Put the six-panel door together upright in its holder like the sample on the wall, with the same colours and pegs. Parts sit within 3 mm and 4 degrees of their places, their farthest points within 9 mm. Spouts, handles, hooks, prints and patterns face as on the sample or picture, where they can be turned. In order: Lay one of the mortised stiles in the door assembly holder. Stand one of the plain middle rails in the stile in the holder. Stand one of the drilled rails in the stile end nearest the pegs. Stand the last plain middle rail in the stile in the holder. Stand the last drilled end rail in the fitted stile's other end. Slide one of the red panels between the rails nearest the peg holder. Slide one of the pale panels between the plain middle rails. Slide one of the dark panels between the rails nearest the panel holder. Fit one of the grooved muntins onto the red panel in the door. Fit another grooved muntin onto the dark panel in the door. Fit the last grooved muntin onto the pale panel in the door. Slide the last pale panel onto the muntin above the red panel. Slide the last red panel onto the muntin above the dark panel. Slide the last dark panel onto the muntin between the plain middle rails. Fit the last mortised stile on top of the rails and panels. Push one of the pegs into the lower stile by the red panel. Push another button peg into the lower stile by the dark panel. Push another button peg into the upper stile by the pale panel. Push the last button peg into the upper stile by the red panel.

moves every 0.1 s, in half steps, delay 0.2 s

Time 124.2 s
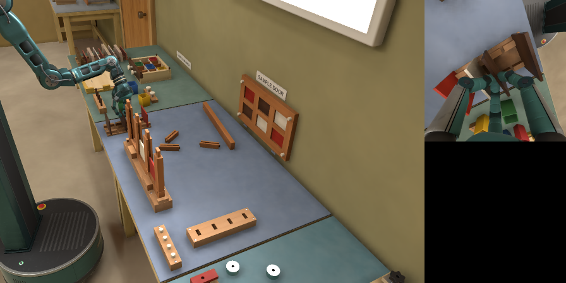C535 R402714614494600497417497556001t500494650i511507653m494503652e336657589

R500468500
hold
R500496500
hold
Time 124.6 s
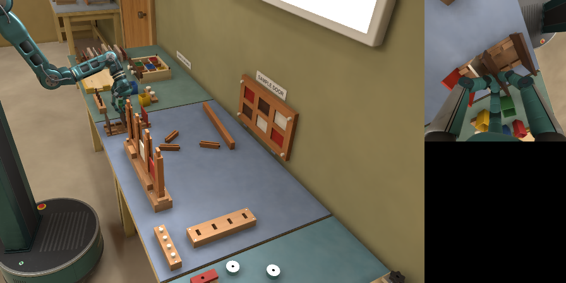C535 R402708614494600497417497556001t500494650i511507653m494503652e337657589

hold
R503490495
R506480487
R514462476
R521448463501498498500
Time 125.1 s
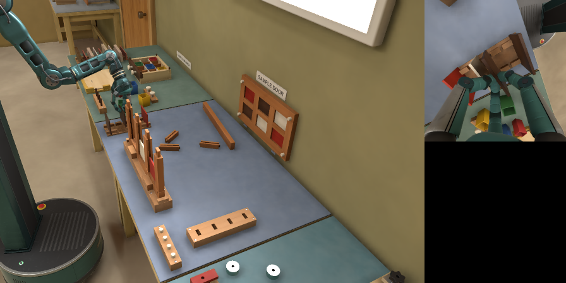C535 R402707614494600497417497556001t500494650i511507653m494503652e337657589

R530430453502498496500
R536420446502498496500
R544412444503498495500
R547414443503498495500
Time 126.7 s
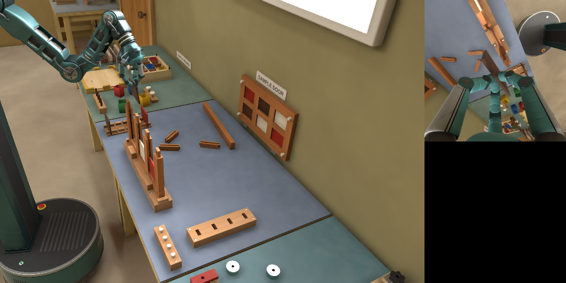C535 R429649564500600501417500556000t500494650i511507653m494503652e370640573

R498516477
R499514493499500502500
R500510500
R499508502
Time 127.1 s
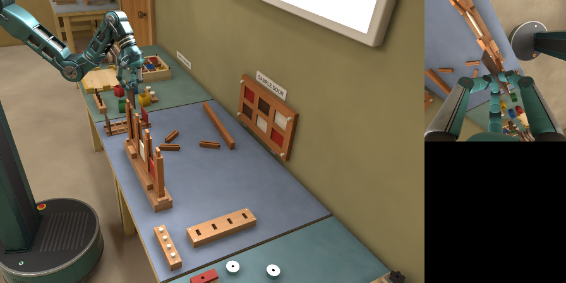C535 R429648554492600498418495557000t500494650i511507653m494503652e372637568

hold
R500502500
hold
hold
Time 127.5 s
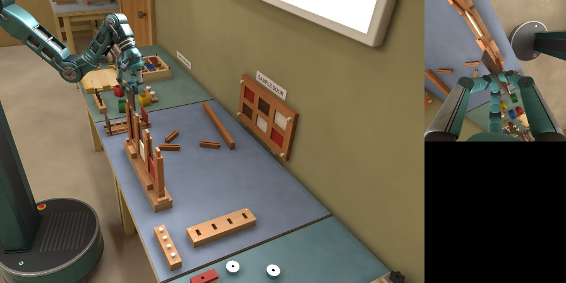C535 R428650554493600498418495557000t500494650i511507653m494503652e372638568

R501504503501500503500
R503510504
R504514502
R500518500500498500500
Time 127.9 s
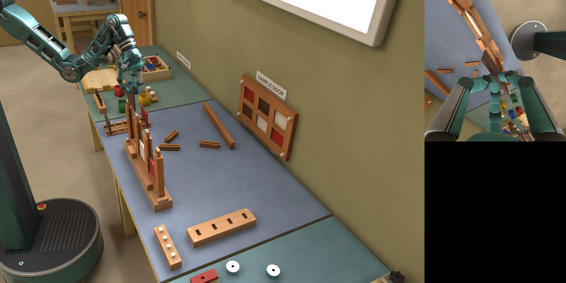C535 R429651554492600498418494557000t500494650i511507653m494503652e372638568

R500524500
R498530499
R500532500
R500532500
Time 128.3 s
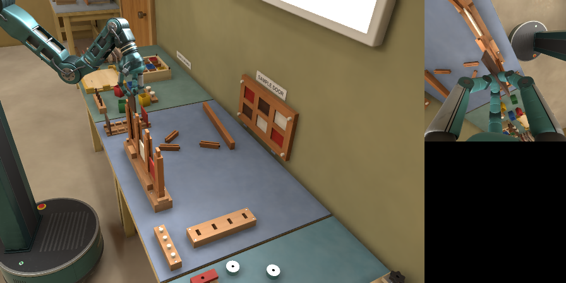C535 R429655554491600499417494556000t500494650i511507653m494503651e370640568

R500538500
R500548500
R501558498
R500562500
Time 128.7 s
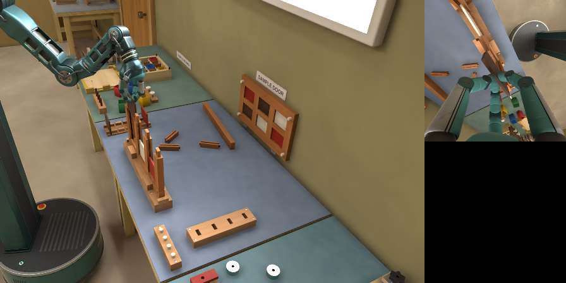C535 R429663554491600498417494556000t500494650i511507653m494503651e367642569

R498562499
R500562500
R500562500501502498500
R500562500
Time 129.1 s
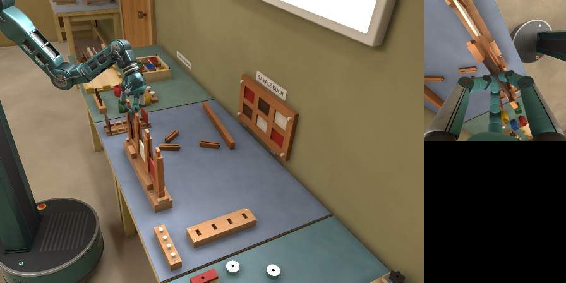C535 R429675554491600499417494556000t500494650i511507653m494503651e361647569

R500562500
R500562500
R498556499
R498548499
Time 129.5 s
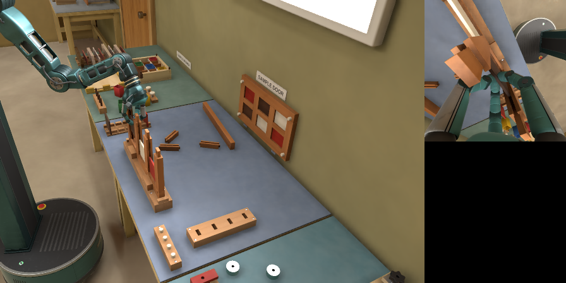C535 R429688554492600499418494557000t500494650i511507653m494503651e357649569

R500536500
R500526500
R500514500
hold
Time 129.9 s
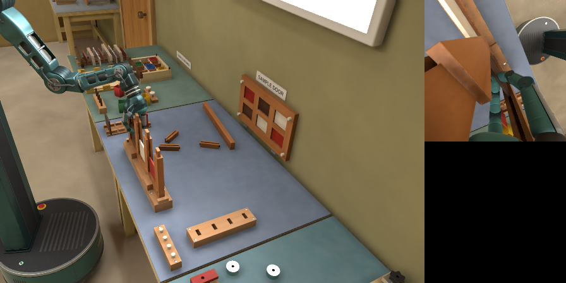C535 R429697554492600499418494557000t500494650i511507653m494503651e355651569

hold
R500504500t500521485i465480471m529483473
R500502500t500510492i477486482m518490484
R500498500t500487500i501500495m493504497
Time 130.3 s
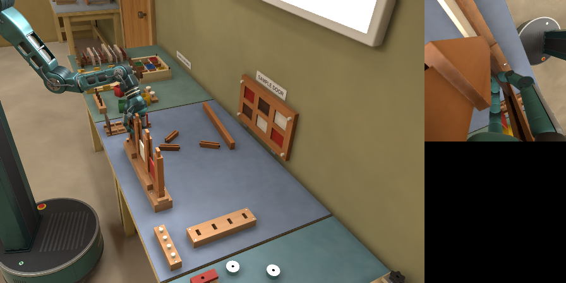C535 R429698554492600499418494557000t500494650i511507653m494503651e354651569

R500494500t500471502i519511499m475514501
R500484500t500471503i522513500m473516502
R500474500t500477502i522513502m474515503
R500458500t500491501i510506501m489507501
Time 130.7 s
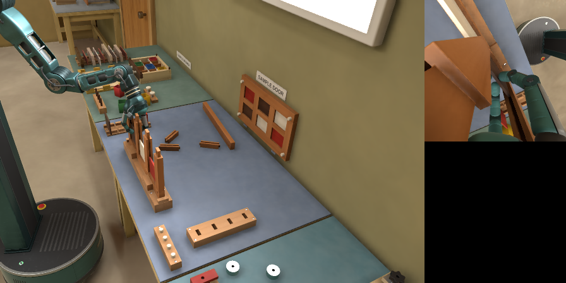C535 R429697554492600499418494557026t500477651i519511651m483510650e354651569

R500442500t500498500i502501500m497502500
R500418500
R499406502
R503408508
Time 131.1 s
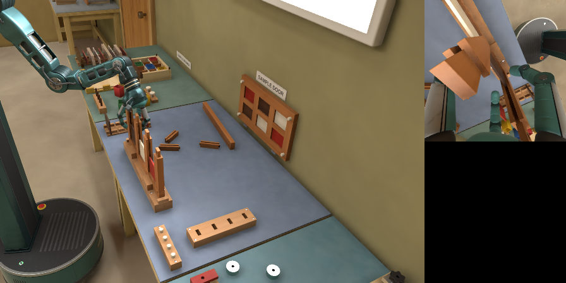C535 R429687554492600499418494557060t500462652i533519652m467519652e356650569

R512426517499498502500
R525448539499494502500
R540472563499490502500
R553494582500486500500
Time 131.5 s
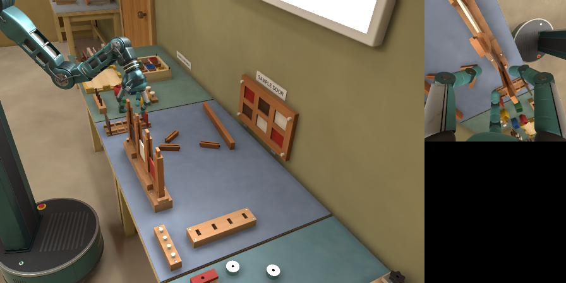C535 R430670556492600499417494556059t500463652i533519652m467519652e362646570

R563510594501484498500
R563520598499484497500
R562524596499484497500
R554524585500486496500
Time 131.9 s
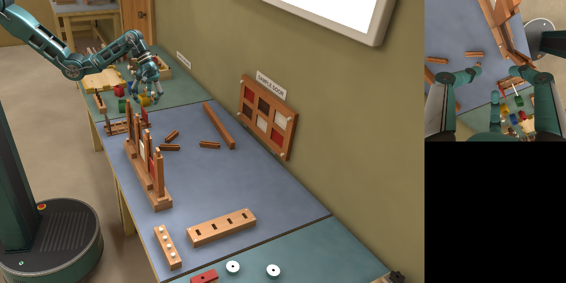C535 R442670573492600498412494548059t500463652i533519652m467519652e370640576

R545520572502488496500
R530514551502492496500
R521508533502494496500
R510504516
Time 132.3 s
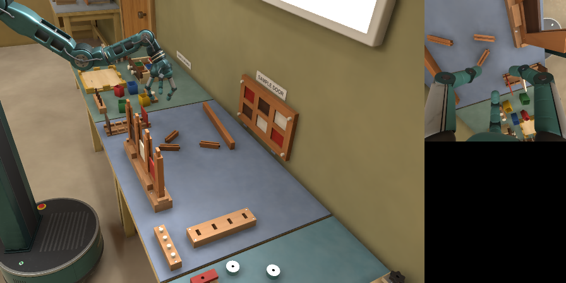C535 R452674589494600497408496539059t500463652i533519652m467519652e376632585

R503502504
hold
hold
R500500500
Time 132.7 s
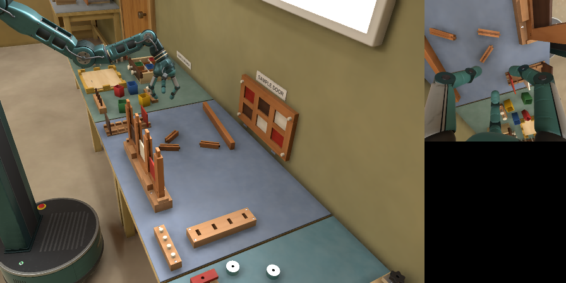C535 R454675592495600497407497537059t500463652i533519652m467519652e378630587

hold
R500504500
R500512500e500512500
R500524500e500524500
R500536500e500538500
R500546500e500544500
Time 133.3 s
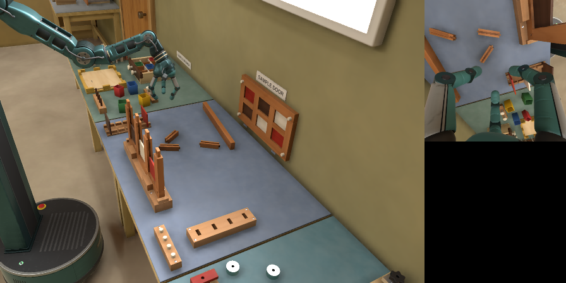C535 R454676592495600497407497537059t500463652i533519652m467519652e377631587

R500558500e497548501
R500552500e498546499
R500546500e500544500
R500542500e500544500
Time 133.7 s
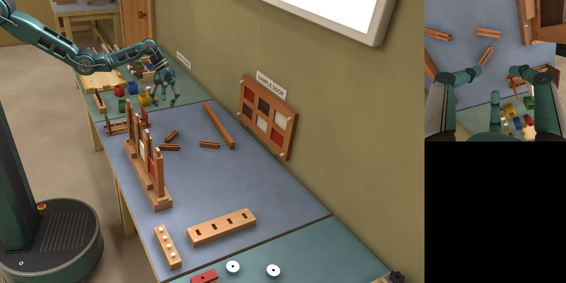C535 R454685592495600497407497537059t500463652i533519652m467519652e377640587

R500542500e500544500
R500544500e500544500
R500540500e500542500
R500540500e500542500
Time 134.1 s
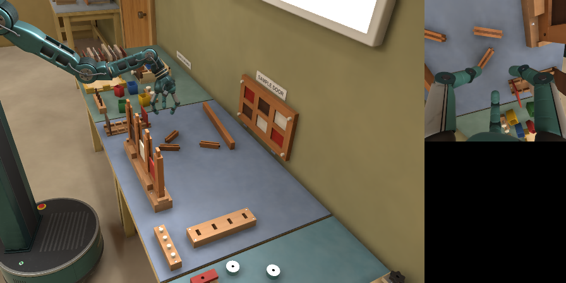C535 R454695592495600497407497537059t500463652i533519652m467519652e377649587

R500540500e500542500
R500544500e500542500
R500540500e500542500
R500542500e500544500
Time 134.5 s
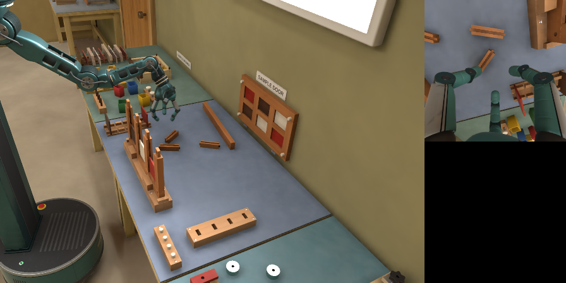C535 R454703592495600497407497537059t500463652i533519652m467519652e377658587

R500542500e500544500
R500540500e502542501
R500528500e502538501
R500514500e502524501
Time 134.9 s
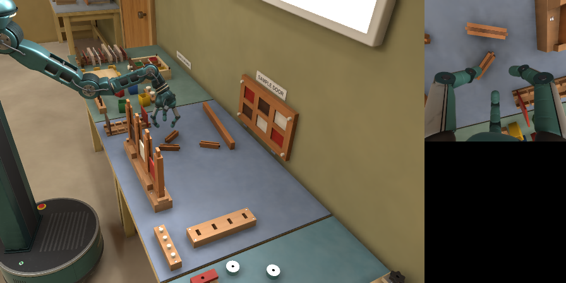C535 R454712592495600497407497537059t500463652i533519652m467519652e377666587

hold
hold
hold
hold
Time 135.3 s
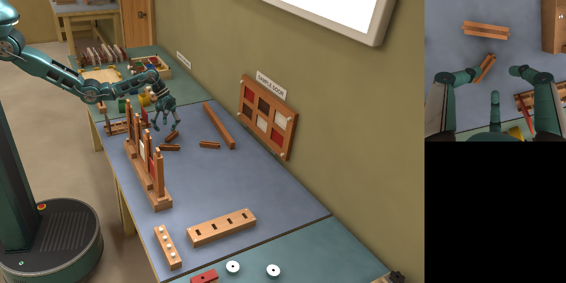C535 R454716592495600497407497537059t500463652i533519652m467519652e377672587

R504506502499504497500
R508510506500506496500
R513518511500510491500
R518522513500514487500
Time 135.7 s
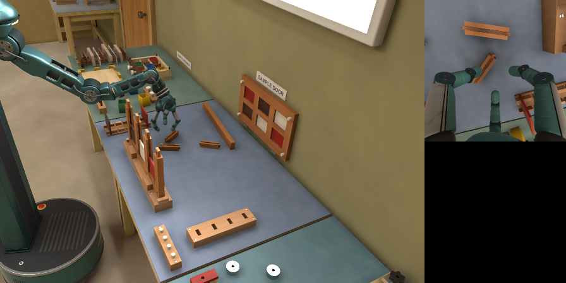C535 R455716593496600497408498539059t500463652i533519652m467519652e377671587

R516522513500512487500
R512514508500508491500
R505508503
R502502501501502498500
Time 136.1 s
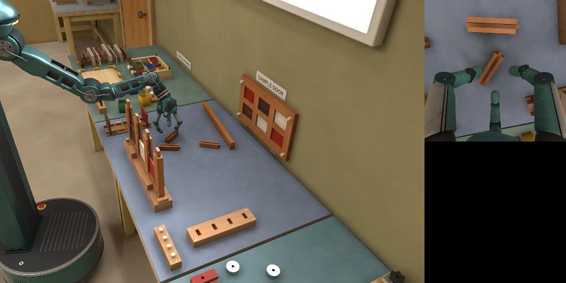C535 R458720595504600497411505546059t500463652i533519652m467519652e377672589

hold
R500500500
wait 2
R500520500
R500540500
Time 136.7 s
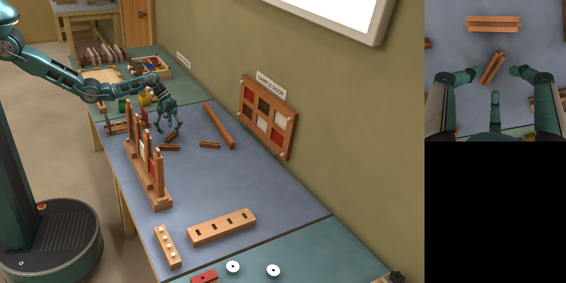C535 R458721595505600497412506547059t500463652i533519652m467519652e377672589

R500544500
R500532500
R500518500
hold
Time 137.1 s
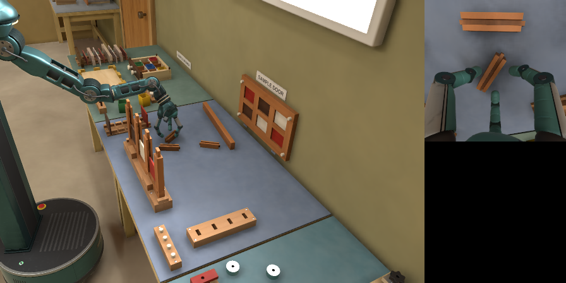C535 R458727595505600497412506547059t500463652i533519652m467519652e376672589

hold
hold
Rt500504500i496498500m504498500
hold
Rt500504500
